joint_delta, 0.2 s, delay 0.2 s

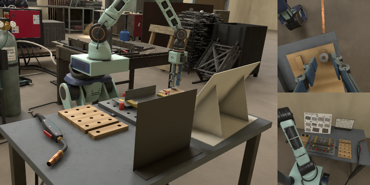R joints -41 31 5 114 -4 35 49, 343 313 51, 0 0 -100, 0 100 0, 39. Torso joints 313. Base. Camera 1360 -931 488, -69 65 -31, 67 74 7

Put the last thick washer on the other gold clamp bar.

R498517498502498481501500 B500500500
